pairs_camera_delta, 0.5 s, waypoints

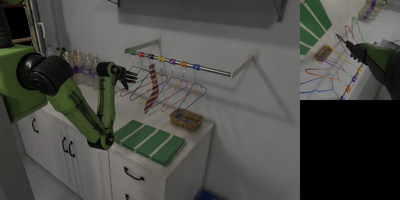R -53 -94 1117, 89 16 42, -40 -14 91, 0, tips 64 95 80, 23 80 105, 5 84 111, -13 78 106. Base. Camera 1733, 2 -89 -46

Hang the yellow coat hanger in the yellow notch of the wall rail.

done
